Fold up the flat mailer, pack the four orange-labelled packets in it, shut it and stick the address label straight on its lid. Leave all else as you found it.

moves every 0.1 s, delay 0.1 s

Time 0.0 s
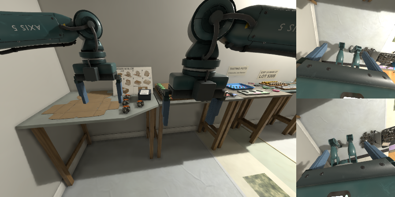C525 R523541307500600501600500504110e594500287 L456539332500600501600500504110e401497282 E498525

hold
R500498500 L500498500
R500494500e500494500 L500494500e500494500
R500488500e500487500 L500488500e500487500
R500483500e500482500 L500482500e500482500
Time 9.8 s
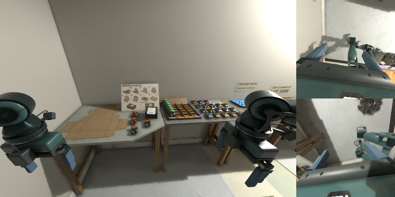C524 R566581306500600500504500400110e627529256 L421581300500600500600500504110e365535251 E498525

B560512545
B559512545
B555511542
B548509536
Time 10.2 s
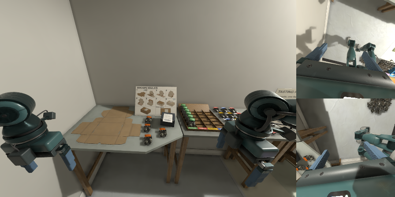C525 R566581306500600500504500400110e627529255 L421581300500600500600500504110e365535250 E498525

B538507529
B525505520
B512502509
B507500505
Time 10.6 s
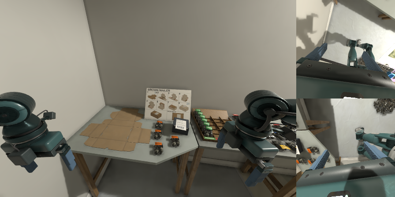C525 R566581306500600499504499400110e627529259 L421582300500600500600500504110e365535251 E498525

B514498511
B528496522
B542495532
B552495539
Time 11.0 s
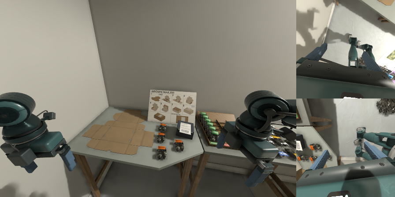C524 R566581306500600500504500400110e626529258 L421581300500600500600500504110e364535251 E498525

B558495544
B561494546
B560494546
B556495542
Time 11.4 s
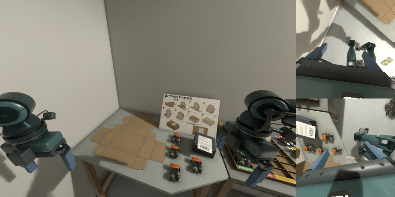C525 R566581306500600500504500400110e626529255 L421581300500600500600500504110e364535250 E498525

B548496536
B537496529
B524497519
B511499509
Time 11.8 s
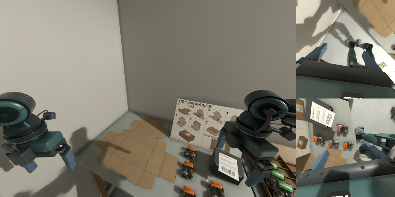C525 R566581306500600499504499400110e626529258 L421582300500600500600500504110e365535250 E498525

hold
hold
hold
hold
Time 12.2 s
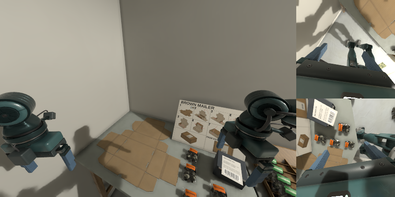C524 R566581306500600500504500400110e626529261 L421581300500600500600500504110e364535252 E498525

hold
hold
E500501
E502514
E504538
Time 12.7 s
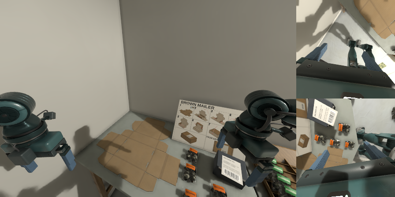C525 R566581306500600500504500400110e626529261 L421581300500600500600500504110e364535252 E498525

E507561
E508568
E506553
hold
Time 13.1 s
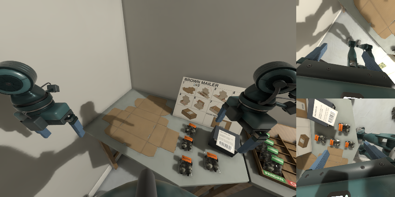C538 R568577306500600500502500400110e627525259 L423577304500600500600500501110e365531257 E500539

hold
hold
hold
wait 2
R480505511504503498460 L500501524505504501460
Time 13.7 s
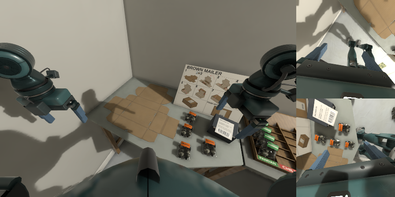C542 R569575306500600500501500400110e627523259 L424576305500600500600500501110e365530259 E500543

R460510523509507496460 L501503548510507503460
R452514530511508496460 L501506557511509503460
R453516530511508496460e460474553 L502508557512509503460
R456517530512509496460e454478551 L503509556513509503460e512496523
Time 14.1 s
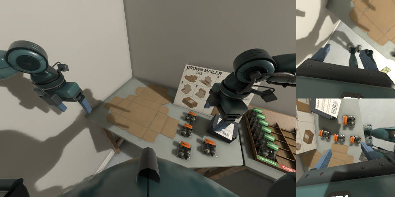C542 R555579314505599510493510401087e619514274 L424577321497599511600504492088e368528267 E500543

R458519531513510496460e450485548 L503512555513509503460
R460523533514510496460 L503515555513510503460
R463527534516511495460 L504517554513510504460
R468531535519513493460 L506519553514511504460
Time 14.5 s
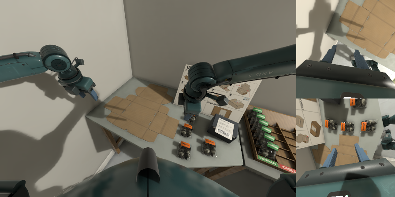C542 R537588328514595527481529406051e596508296 L425582345495596529597511479052e373528277 E500543

R475535535521515493460 L508522552515512504460
R487539532517512495467 L509525551517513504466e512512518
R499541529511507497500 L510526549518514504500e513512517
R509543529506503499500e494540511 L513527547517513504500
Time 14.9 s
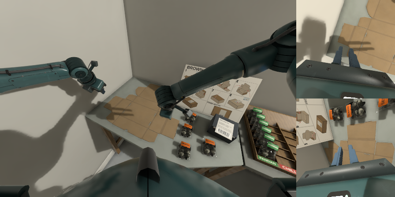C542 R526603342530584546468554422015e572516311 L428592368496587549591523466016e380532286 E500543

R515543531e511546506 L515529546515511504500
R519543533e514544502 L518531544511508503500
R518541531e507536501 L519534541506504501500
R512526521e502522501 L519536537503501500500
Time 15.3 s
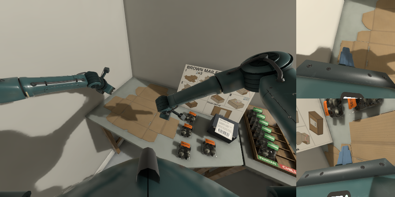C542 R531621355532581549466558426000e572533314 L434604388501575566583536458000e388539296 E500543

R506511509 L518541533
R503504503 L517546530
Re502505499 L515542527501500500500
L509527516
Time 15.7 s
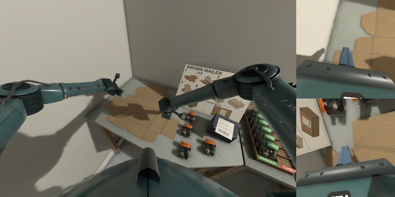C542 R534628361532581550467558426000e573539314 L442621403502573568582537457000e406551307 E500543

hold
hold
hold
R504509506 L501511506
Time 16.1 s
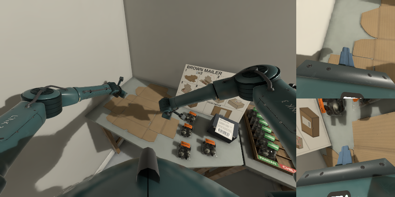C542 R534628361532581550467558426000e574540314 L444628407502573568582538457000e413556309 E500543

R508518510 L501521512
R507519509 L502521510
R504514505 L501515505
R501510502 L501511502
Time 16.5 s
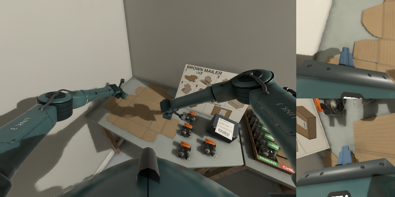C542 R537634364532581549467558426000e573543313 L445635410502573568582538457000e420561309 E500543

R501509500 L501509501
R501506501
hold
hold
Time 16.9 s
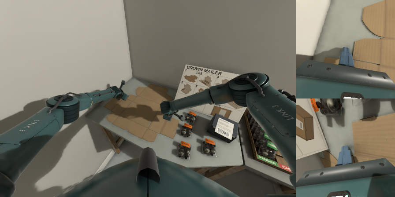C542 R537636365532580550467559427000e573546314 L445638411502573569582538458000e424564310 E500543

R497505495 L498504496
R493503490 L495503490
R489503486499499500500 L490504482499499500500e475490496
R487503485499498500500 L486504477499498500500
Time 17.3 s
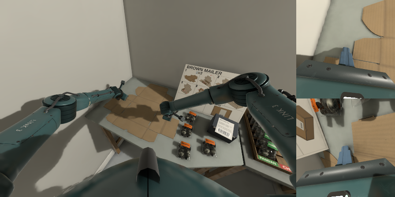C542 R536636364532580551467560427000e572545314 L444637409502572569582538458000e420563309 E500543

R488503489498496501500 L482504475498496500500
R488503492498494501500 L479505475498494501500
R488504493499493501500 L479505475498493501500
R488504493499494500500 L479506474498494500500
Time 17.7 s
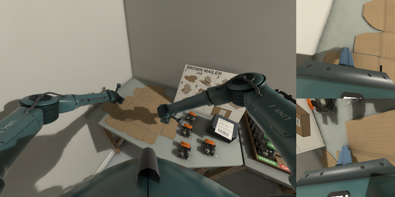C542 R532637360530580552470560425000e571546314 L438637401499572569584538462000e408560306 E500543

R487504493498494500500 L480506474498494500500
R486505493498494501500 L479507473498494501500
R486505493499494501500 L479508473498494501500
R486505493499494501500 L479508473498494501500e481498487
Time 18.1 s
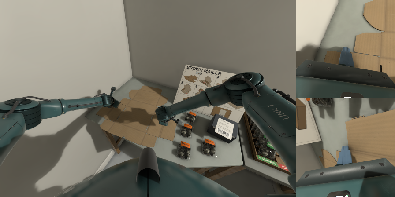C542 R527637358525580554477560423000e569546315 L430637391493572569588538470000e397560300 E500543

R483505491498493501500 L479508473498494500500
R483505491498493501500 L479509472497493500500
R484505492498494501500 L480510472497493501500
R484505492498494501500 L482509474497494501500
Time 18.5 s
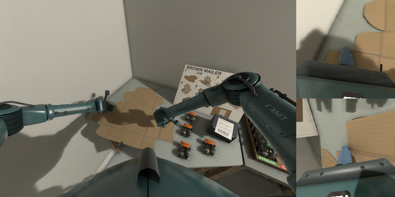C542 R523637356521579557484560422000e568546315 L423637380488572569590537477000e388559293 E500543

R487504494 L487507482
R492500496 L493504492
R495491499 L496494498
R499482502 L498486500
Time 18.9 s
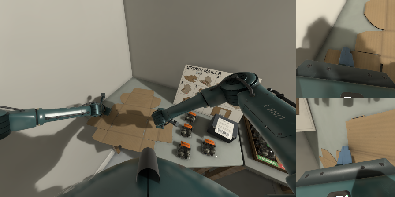C542 R519637354518580557488559421000e566546315 L419637374484572567591537481000e384558289 E500543

R500485502 L500486502
R501495500
hold
hold
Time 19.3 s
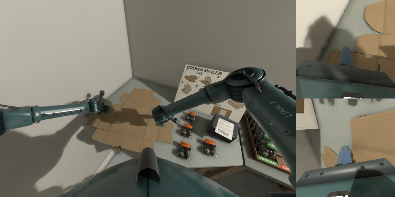C542 R519631354518581556488559420000e568542315 L418633374484573566591537481000e383556289 E500543

R502490504495506512540 L504489478499512506540e486487488
R505479507491511525540 L509478456497524511540e474477475
R506475508490514530540 L512475447496529513540e472475469
R504478509489514530540 L515480446495530513540
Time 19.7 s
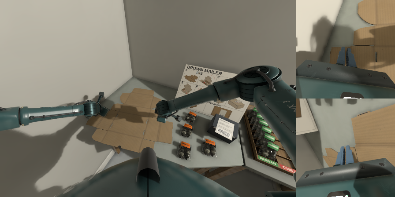C542 R520627356507587550471549418009e577539313 L420628365489574567583544465011e378551283 E500543

R503481511489513529532 L517486447495531513540
R504483511489513529500 L519490447496531514540
R503486510489513530500 L521495447501528514540
R503488511490513530500 L523500447507524514540
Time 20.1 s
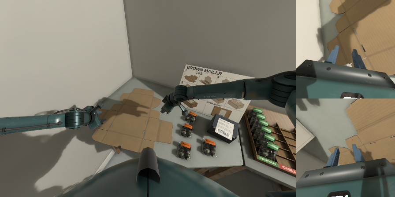C542 R522618360475590536440515422045e594540305 L428621341504577563548554431047e369544270 E500543

R502492511490513530500 L526504447512521514540e498513491
R502494512489513529500 L527505450516519514540e502519500
R503497513489516527500 L524506458517520514500e503525497
R502499513488519524500 L520508468516520514500e504529493
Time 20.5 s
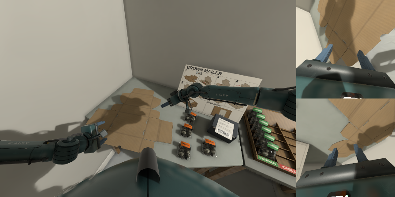C542 R523614365444577530428472436050e603548298 L439622319510568573511572431083e368549266 E500543

R501502513487522521500 L512517482511513509500e505525497
R499504514485525518500 L504526495e507519505
R498506515484526516500 L501529501
R496508515484525516500 L500526502500500500500
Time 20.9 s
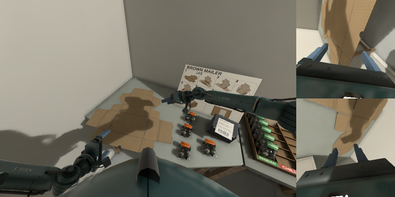C542 R523614371432563538427439470050e605555295 L444629310516557580489582444105e370560265 E500543

R496511515485525516500 L500515502
R496513516485525517500 L500505501
R495515517485525517500
R495516516486523516500
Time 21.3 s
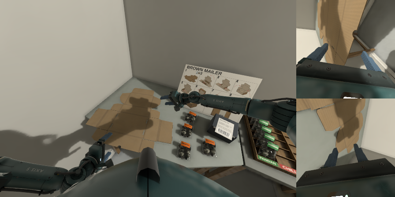C542 R522618378433556549442419513050e601558297 L445636310516557581489582444105e372564267 E500543

R497510510492514510500
R499504503497505503500
hold
R500499500
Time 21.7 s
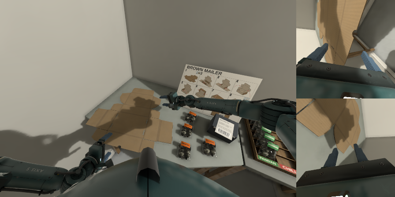C542 R520623383437553556461415535050e597559300 L445636310516557580489582444105e372564267 E500543

hold
hold
L503499512500502500500
L506499523500503500500
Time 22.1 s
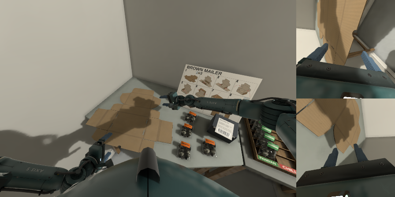C542 R520623383437553556460415535050e597559300 L445636311517557580488582444105e372564267 E500543

L507499528
L506499526
L504499516
hold
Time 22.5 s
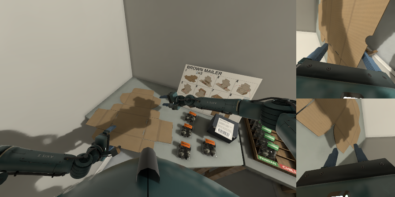C542 R520623383437553556460415535050e597559300 L447635322518557580487582444105e374563272 E500543

hold
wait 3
L500501499
Le501498503
hold
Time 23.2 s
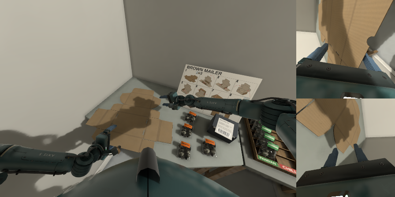C542 R520623383437553556460415535050e597559300 L447636322518557580487582444105e374563272 E500543

hold
hold
hold
L500500500500500500460
L500499500500500500460
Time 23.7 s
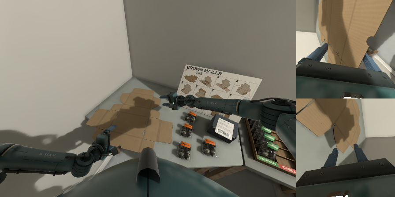C542 R520623383437553556460415535050e597559300 L447636322519557580487582444105e375563273 E500543

L500499500500500500460
L500500500500500500460
L500500500500500500460
L500500500500500500460
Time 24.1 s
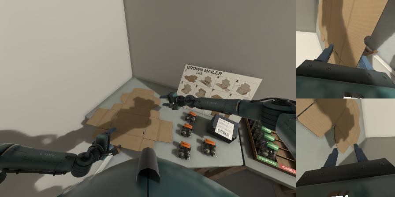C542 R520623383437553556460415535050e597559300 L447636322518557580487582444069e375563273 E500543

L500500500500500500460
L500500500500500500460
L500500500500500500460
L500500500500500500462
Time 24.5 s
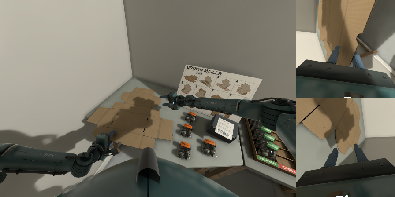C542 R520623383437553556460415535050e597559300 L447636322519557580487582444033e375563273 E500543

hold
hold
hold
hold
